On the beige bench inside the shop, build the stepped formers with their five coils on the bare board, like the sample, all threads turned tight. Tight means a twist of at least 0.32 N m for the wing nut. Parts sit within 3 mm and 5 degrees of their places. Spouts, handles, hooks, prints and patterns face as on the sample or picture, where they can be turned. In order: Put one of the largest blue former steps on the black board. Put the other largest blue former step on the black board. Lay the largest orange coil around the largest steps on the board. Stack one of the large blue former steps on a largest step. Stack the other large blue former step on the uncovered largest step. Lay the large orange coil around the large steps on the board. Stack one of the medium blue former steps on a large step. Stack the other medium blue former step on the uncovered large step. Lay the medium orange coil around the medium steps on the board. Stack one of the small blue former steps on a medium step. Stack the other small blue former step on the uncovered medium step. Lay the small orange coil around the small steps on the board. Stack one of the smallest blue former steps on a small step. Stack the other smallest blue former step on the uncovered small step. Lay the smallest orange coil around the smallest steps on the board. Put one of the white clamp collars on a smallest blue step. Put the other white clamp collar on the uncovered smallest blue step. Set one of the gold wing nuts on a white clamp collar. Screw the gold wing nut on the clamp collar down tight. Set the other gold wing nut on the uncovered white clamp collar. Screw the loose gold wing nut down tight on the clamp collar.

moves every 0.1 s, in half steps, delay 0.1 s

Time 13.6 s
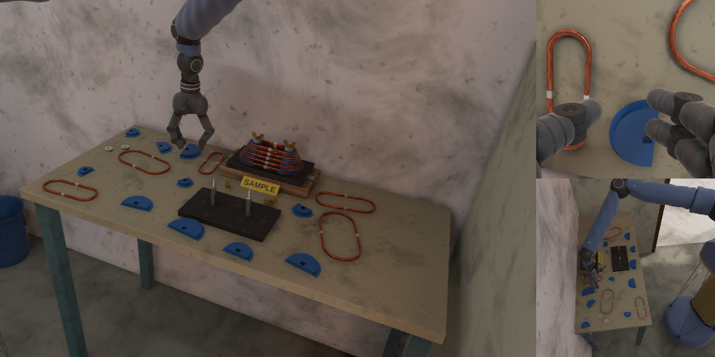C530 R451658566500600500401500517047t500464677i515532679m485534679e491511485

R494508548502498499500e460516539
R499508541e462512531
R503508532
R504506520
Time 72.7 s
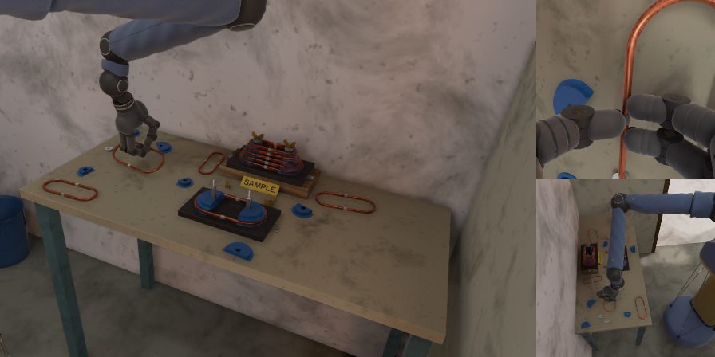C530 R418661559521591535453541422000t500488658i515510659m485510659e488532486

R590434430498494501500
R599446423500494500500e596464386
R601456422499494498500e589468381
R598462423497494499500e581480371
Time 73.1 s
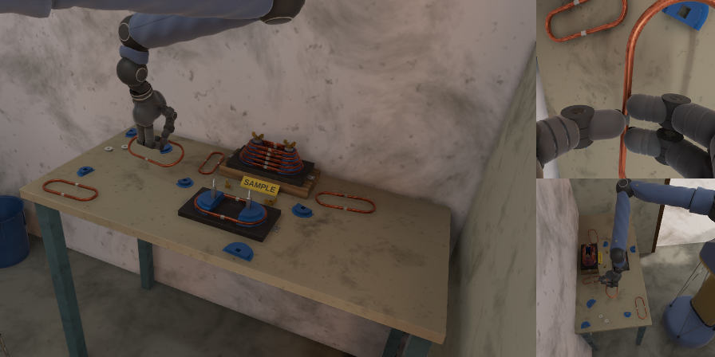C530 R434649547519591536456541420000t500488658i515510659m485510659e507523466

R595464427498494501500e574482361
R597466426
R596468424500496500500
R596470424499494498500
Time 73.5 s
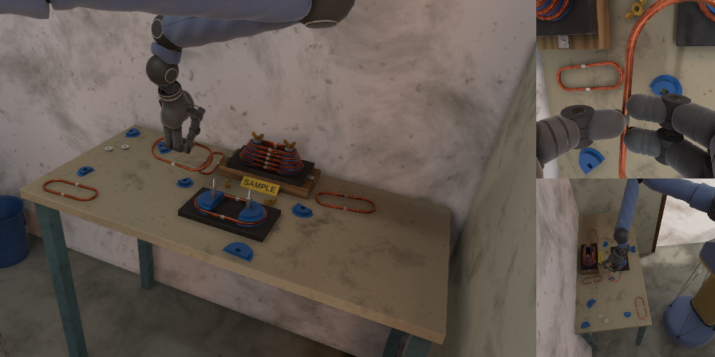C530 R459640528518591537460541418000t500488658i515510659m485510659e524519436

R598480425499494498500
R598492425500494500500
R589516433500494500500
R572540444500496500500
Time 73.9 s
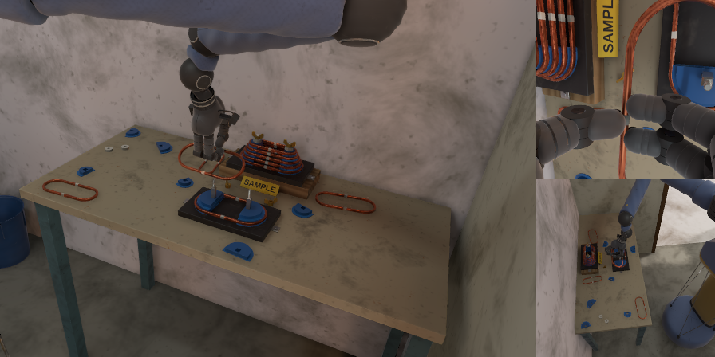C530 R481636512516591538464541416000t500488658i515510659m485510659e533518403

R547560461500496500500
R527566479
R513558491495500503500
R502542499488500504500
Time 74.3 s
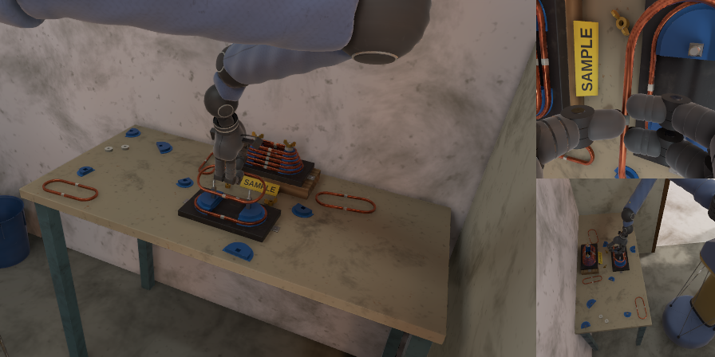C530 R493649503515591538466541415000t500488658i515510659m485510659e534519390

R500536504477500508500
R499536507468500512500e491504586
R499526507468500512500
R500514504473500510500
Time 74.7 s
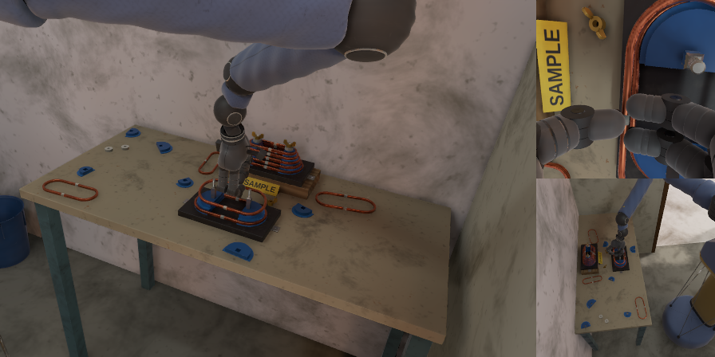C530 R494659503509597523464525410000t500488658i515510659m485510659e533520402

R497506499485500506500
hold
R498494496
hold
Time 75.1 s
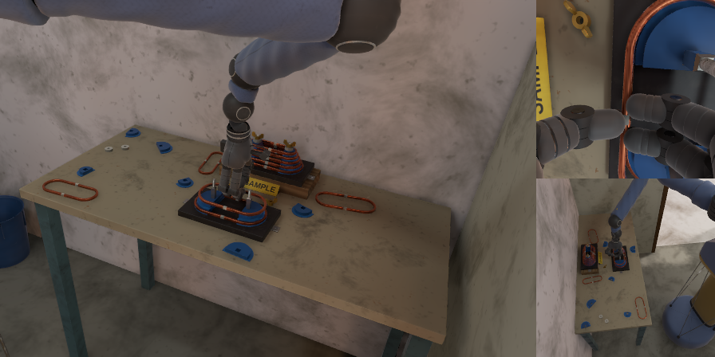C530 R494662504504599511463512408000t500488658i515510659m485510659e532520410

hold
R494494492
R489490483502498499500
R493494486504498498500
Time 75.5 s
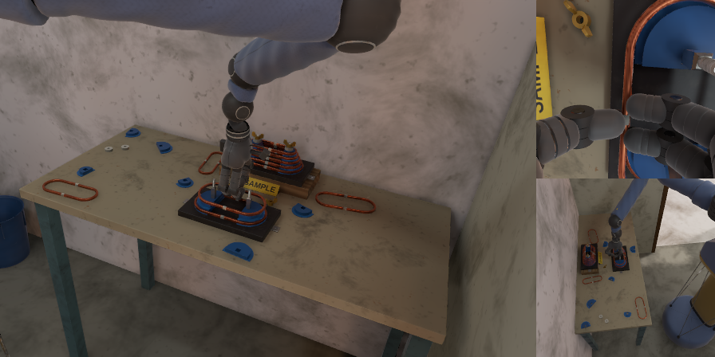C530 R493661503504599512463512408000t500488658i515510659m485510659e532520410

R496500493502500499500
R499502498
R499504503
R499504503
